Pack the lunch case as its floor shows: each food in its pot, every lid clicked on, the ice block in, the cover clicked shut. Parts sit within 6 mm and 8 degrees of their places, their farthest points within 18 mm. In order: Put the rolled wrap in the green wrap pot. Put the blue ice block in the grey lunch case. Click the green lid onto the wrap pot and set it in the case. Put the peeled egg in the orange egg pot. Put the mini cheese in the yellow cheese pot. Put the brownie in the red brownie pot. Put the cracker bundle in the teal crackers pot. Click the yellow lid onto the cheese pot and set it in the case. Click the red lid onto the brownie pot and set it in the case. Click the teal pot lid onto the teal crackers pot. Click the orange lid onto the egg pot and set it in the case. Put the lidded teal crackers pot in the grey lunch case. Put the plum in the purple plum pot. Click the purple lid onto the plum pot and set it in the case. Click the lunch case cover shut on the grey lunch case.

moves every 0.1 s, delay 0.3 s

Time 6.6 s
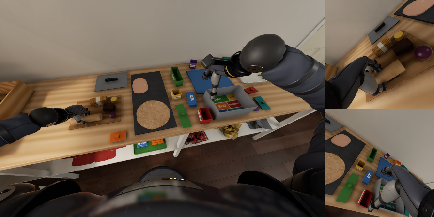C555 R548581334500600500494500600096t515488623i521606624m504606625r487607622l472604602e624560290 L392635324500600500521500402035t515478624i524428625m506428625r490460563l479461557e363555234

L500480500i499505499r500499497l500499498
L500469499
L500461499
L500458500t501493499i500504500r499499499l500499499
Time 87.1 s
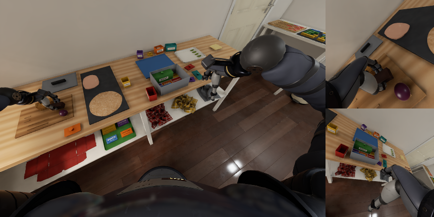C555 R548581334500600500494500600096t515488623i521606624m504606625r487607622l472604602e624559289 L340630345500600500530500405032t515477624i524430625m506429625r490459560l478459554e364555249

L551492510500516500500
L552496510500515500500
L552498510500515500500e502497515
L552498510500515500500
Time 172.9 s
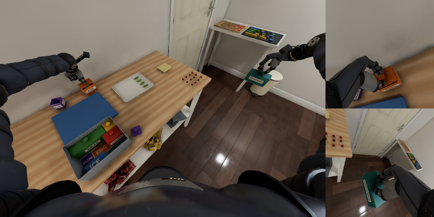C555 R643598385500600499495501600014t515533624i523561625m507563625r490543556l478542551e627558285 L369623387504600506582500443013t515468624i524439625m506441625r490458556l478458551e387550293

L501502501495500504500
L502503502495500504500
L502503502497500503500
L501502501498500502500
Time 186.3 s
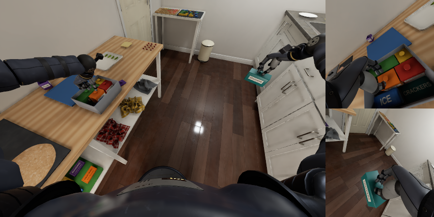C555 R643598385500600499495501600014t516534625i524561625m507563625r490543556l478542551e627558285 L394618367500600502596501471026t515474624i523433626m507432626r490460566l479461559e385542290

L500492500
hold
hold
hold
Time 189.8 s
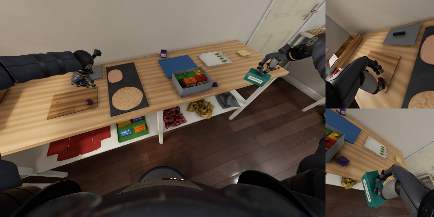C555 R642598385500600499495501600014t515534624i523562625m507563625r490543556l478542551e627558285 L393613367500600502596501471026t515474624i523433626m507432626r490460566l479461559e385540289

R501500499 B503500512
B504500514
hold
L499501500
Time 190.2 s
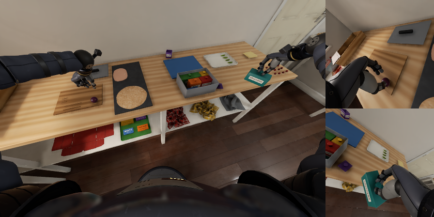C555 R643598385500600499495501600014t515534624i523562625m507563625r490543556l478542551e627558285 L394613367500600502596501471026t515474624i523433626m507432626r490460566l479461559e385540289

hold
hold
hold
hold
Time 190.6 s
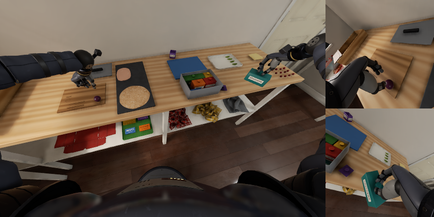C555 R643598385500600499495501600014t515534624i523562625m507563625r490543556l478542551e628558284 L394613367500600502596500471026t515474624i523433626m507432626r490460566l479461559e386540288

R492497501500497500500
R484495500500492500500
R473496501500487500500
R463498502500484500500
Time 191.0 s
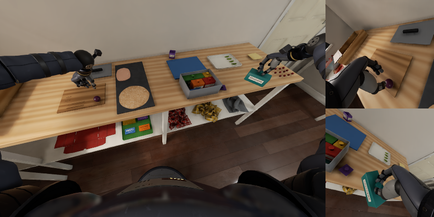C555 R643598385500600499495501600014t515534624i523562625m507563625r490543556l478542551e627558285 L394613367500600502596501471026t515474624i523433626m507432626r490460566l479461559e385540289

R458500503500482500500
R458502502500482500500
R459503502500482501500
R460502502500482501500
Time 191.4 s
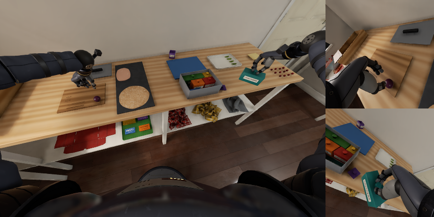C555 R631597385500600499478501597014t515534624i523562625m507563625r490543556l478542551e626559286 L394613367500600502596501471026t515474624i523433626m507432626r490460566l479461559e385540289

R459502502501482501500e493502510
R459502502501482501500e492502511
R459502502500482500500e489503514
R459502502500482500500e487504516
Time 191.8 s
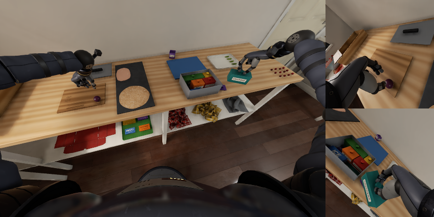C555 R613598386500600499451501587014t515534624i523562625m507563625r490543556l478542551e624561289 L394613367500600502596501471026t515474624i523433626m507432626r490460566l479461559e385540289

R459503503500482501500e485504516
R461504502500483501500e485502517
R469505501500486500500e487502514
R479505501500490500500
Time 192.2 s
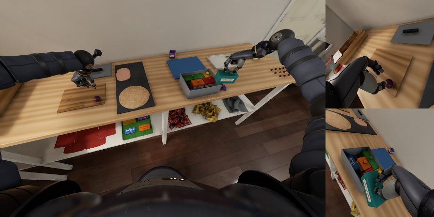C555 R595600387500600500429500570014t515534624i523562625m507563625r490543556l478542551e619562294 L394613367500600502596501471026t515474624i523433626m507432626r490460566l479461559e385540289

R489504500500494501500
R497502500
R499500500500500500500
hold
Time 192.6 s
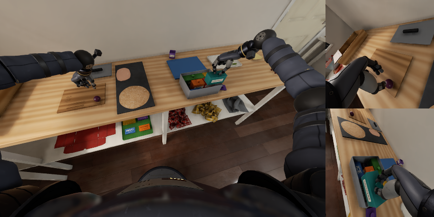C555 R581602388500600500415500553014t515534624i523562625m507563625r490543556l478542551e614563300 L394613367500600502596501471026t515474624i523433626m507432626r490460566l479461559e385540289

hold
hold
R501504500
R503509500499499501500
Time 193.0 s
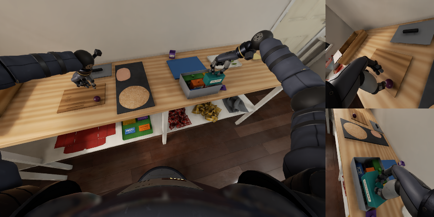C555 R580603388499600500414500552014t515534624i523562625m507563625r490543556l478542551e613564301 L394613367500600502596501471026t515474624i523433626m507432626r490460566l479461559e385540289

R504512499
R505513498
R504512497
R503510498
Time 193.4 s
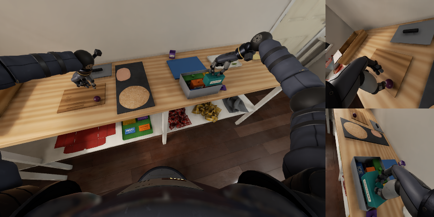C555 R580605388499600499414499551014t515534624i523562625m507563625r490543556l478542551e612565301 L394613367500600502596501471026t515474624i523433626m507432626r490460566l479461559e385540289

R501509499
R500508499
R500504499
hold
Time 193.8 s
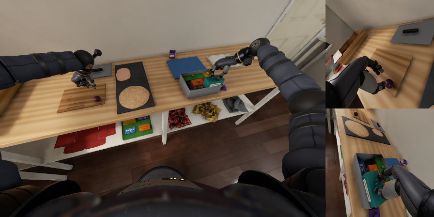C555 R582610387498600499414499551014t515534625i523562625m507563625r490543556l478542551e613567300 L394613367500600502596501471026t515474624i523433626m507432626r490460566l479461559e385540289

hold
hold
R500506500
R500513500
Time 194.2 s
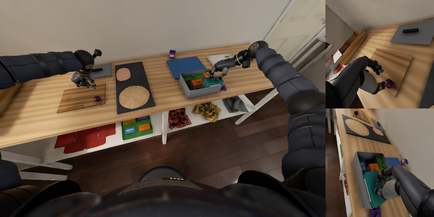C555 R582612387498600499414499551014t515534625i523562625m507563625r490543556l478542551e613568300 L394613367500600502596501471026t515474624i523433626m507432626r490460566l479461559e385540289

R500519499
R501521499
R501518499
R500514499
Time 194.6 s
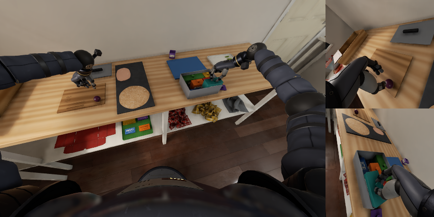C555 R582615387498600499414499551014t515534624i523562625m507563625r490543556l478542551e612569300 L394613367500600502596501471026t515474624i523433626m507432626r490460566l479461559e385540289

R500510499
R500507499
hold
R501501499
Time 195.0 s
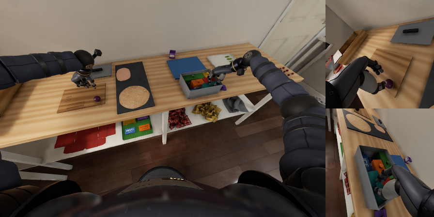C555 R582623387498600499414499551014t515535624i523562626m507564625r490543556l478542551e611573300 L394613367500600502596501471026t515474624i523433626m507432626r490460566l479461559e385540289

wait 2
Rt500505498i500497499m500498499
R501500499t499500500i500499500m500499500
Rt500498500i500501500m500501500
R500499499t500497500i500503500m500503500
R500497499t500496500i499504500m500504500
R500492500t500494500i500504500m500505500r500499502l500499501
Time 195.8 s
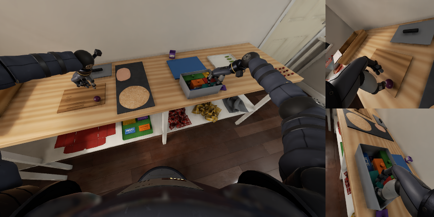C555 R582625387499600499414499551015t515534624i524563626m507564625r490543556l478542551e611573300 L394613367500600502596501471026t515474624i523433626m507432626r490460566l479461559e385540289

R500484500t500493501i500502500r500499504l501498505
R500479500m500499500l501499504
R500486500t500498500r500499506l501498504
R500495500i500499500l501499504
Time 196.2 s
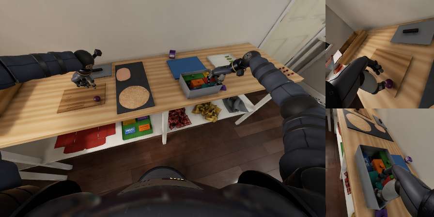C555 R582622387498600499414499551025t515529624i523568626m507570625r490542557l478541551e611573300 L394613367500600502596501471026t515474624i523433626m507432626r490460566l479461559e385540289

Rr500499504
Rr500500502l500501503
R500499500r500500502l500500501 L500500499t500504500i500496500m500496500
R500491500l500500501e502493500 L498504495500504500500t500512500i500488500m500488500
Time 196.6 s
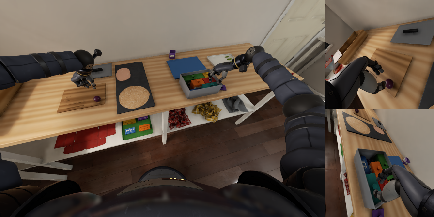C555 R582617387498600499414499551027t515526624i523567626m507568625r490541564l479539557e612571300 L394613367500600502596501471026t515474624i523433626m507432626r490460566l479461559e385540289

R500484500 L497509492500508500500t500513500i500487500m500487500
R500487499 L496518491499512500500
R499494499 L496526492499515500500
L498524495499514500500
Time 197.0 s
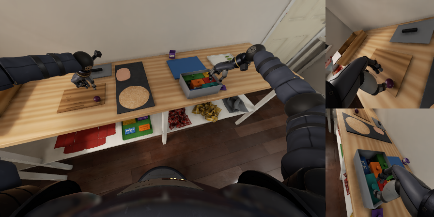C555 R582615387498600499414499551026t515526624i523567626m507568625r490541566l478539559e612569300 L393614366500600502594501467041t515481624i523425626m507424626r490460566l479461559e384540288

L500517498499511500500
L500509500500506500500
L500504500500502500500
hold
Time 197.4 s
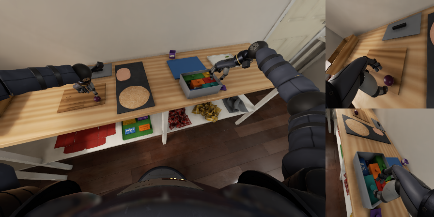C555 R582612387499600499414499551026t515526624i523567626m507568625r490541566l478539559e613568300 L392624363500600500586500449054t515488624i523419626m507419626r490460566l479461559e380544284

hold
hold
L501508500
L501516499e503503504
L500519499
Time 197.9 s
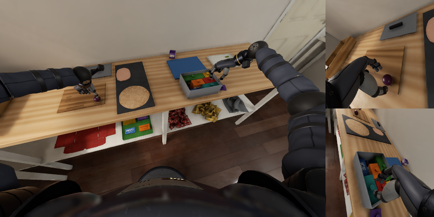C555 R582612387498600499414499551026t515526624i523567626m507568625r490541566l478539559e613568300 L392626363500600500584500446054t515488624i523419626m507419626r490460566l479461559e379545283

L499517500
L499513500
L500509500
L501505499
